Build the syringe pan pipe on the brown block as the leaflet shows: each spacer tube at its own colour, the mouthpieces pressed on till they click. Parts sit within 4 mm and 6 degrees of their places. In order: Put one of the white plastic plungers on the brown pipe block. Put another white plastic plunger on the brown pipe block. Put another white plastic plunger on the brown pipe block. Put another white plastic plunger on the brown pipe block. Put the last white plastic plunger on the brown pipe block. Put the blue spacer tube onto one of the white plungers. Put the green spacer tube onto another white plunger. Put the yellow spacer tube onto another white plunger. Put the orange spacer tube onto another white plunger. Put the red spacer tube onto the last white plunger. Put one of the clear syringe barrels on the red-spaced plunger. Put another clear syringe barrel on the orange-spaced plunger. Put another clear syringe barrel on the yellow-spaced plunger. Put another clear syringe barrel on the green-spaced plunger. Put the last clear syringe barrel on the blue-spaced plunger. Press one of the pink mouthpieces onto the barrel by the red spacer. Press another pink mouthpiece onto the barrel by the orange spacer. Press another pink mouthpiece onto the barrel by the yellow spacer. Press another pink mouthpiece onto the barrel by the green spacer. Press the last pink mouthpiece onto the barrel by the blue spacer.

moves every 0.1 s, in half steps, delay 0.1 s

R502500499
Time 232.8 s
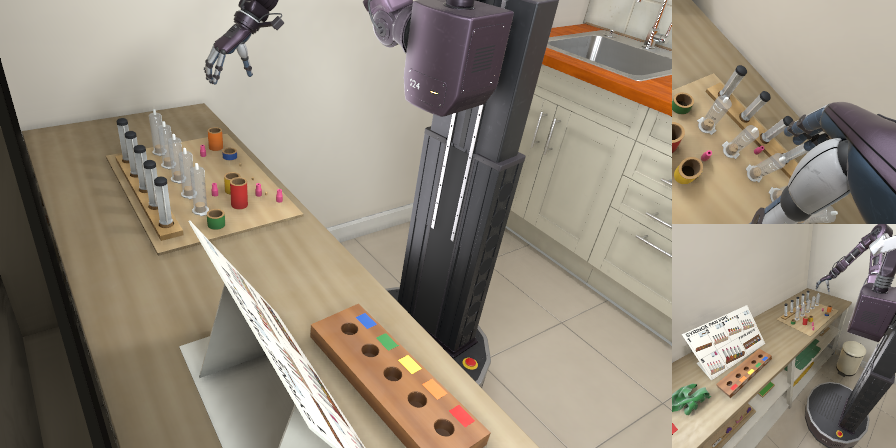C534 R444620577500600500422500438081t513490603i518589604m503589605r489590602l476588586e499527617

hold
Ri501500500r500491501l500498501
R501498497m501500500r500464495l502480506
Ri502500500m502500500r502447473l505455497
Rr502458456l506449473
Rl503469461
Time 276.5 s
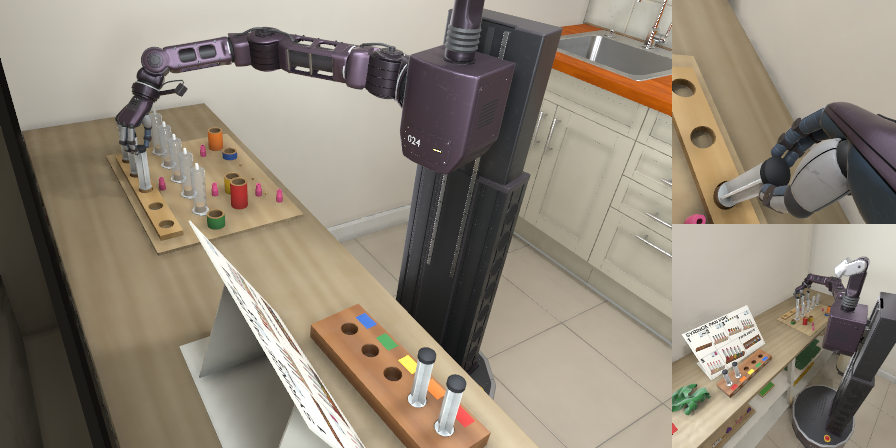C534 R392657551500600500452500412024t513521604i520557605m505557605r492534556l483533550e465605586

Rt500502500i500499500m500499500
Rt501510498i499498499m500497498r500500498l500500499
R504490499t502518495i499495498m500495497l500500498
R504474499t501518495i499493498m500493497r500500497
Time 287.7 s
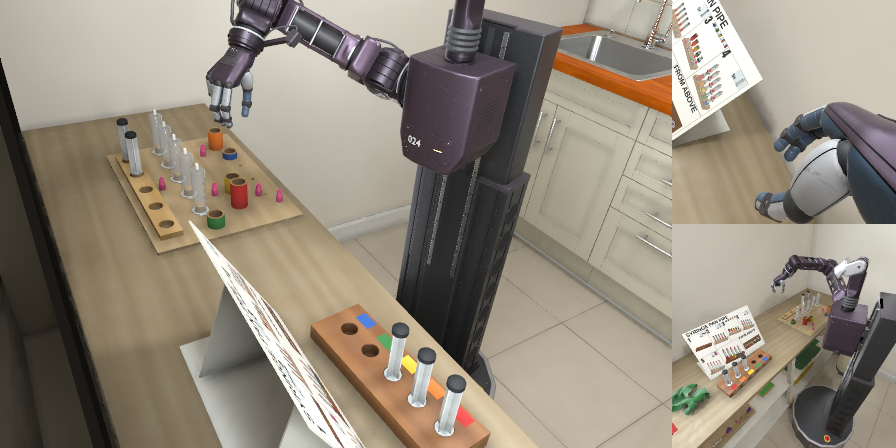C534 R460604483501600498448499414039t513513604i520566605m505565605r492533555l482533550e466575569

B499496500
B496486500
B493475500
R498498507500500500500 B492471500
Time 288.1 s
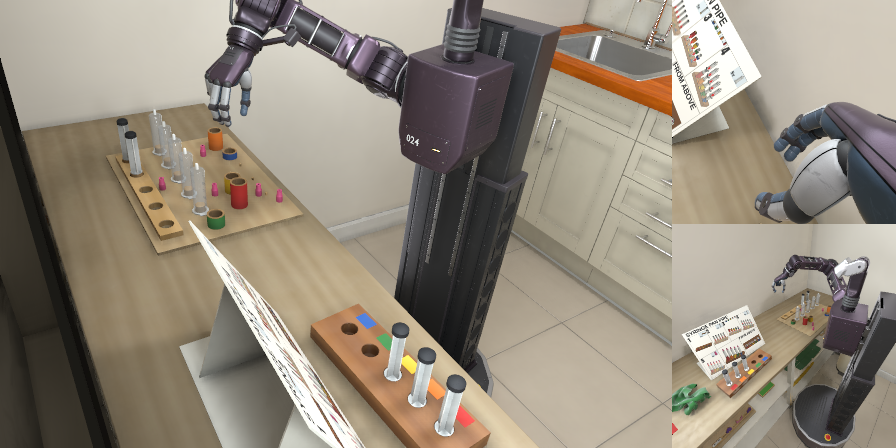C534 R459604485501600499448499414039t513513604i520566605m505565605r492533555l482533550e465575572

B494477500
B497489500
hold
hold
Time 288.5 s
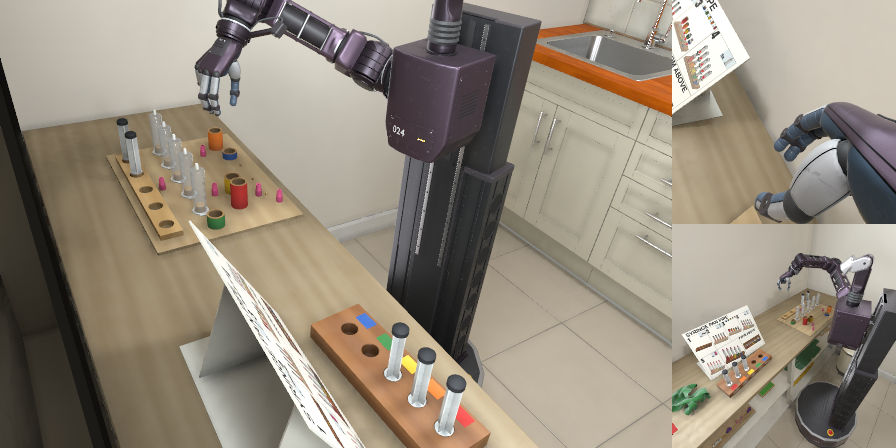C534 R454604494501600498448499414039t513513604i520566605m505565605r492533555l482533550e460575580

R502500499
hold
hold
hold
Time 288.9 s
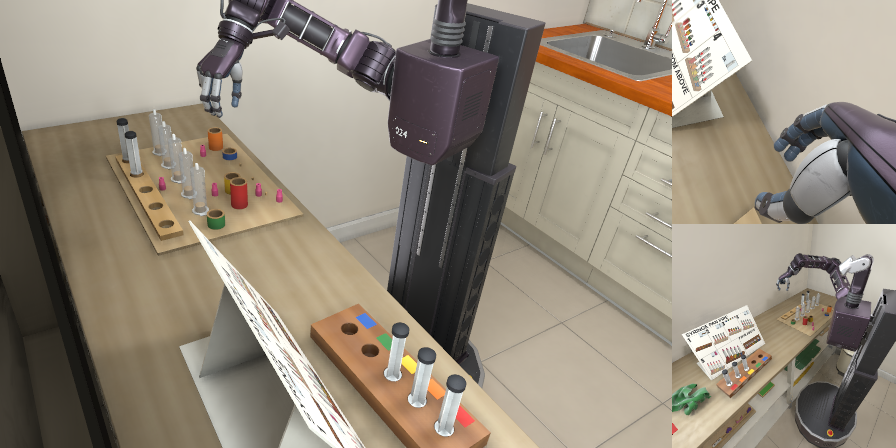C534 R454604493501600499448499414039t513513604i520566605m505565605r492533555l482533550e460575580

hold
hold
hold
R501500502
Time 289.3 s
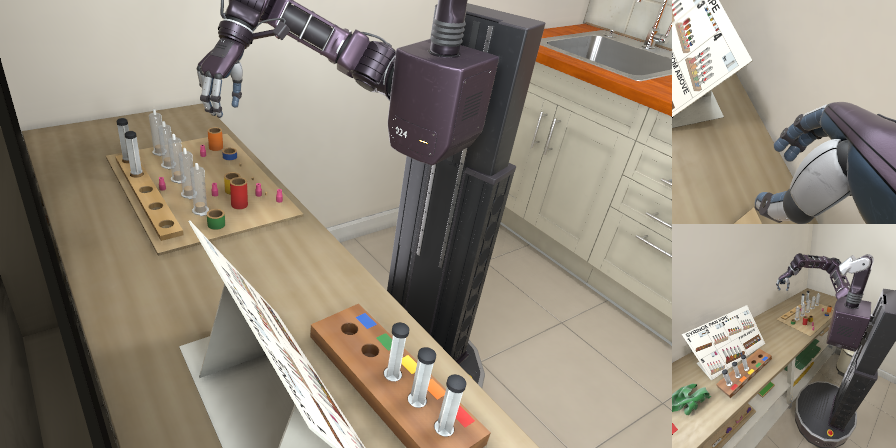C534 R454604493501600499448500414039t513513604i520566605m505565605r492533555l482533550e460575579

R493504509
R484510521
R468518537500502500500
R454526550500504500500
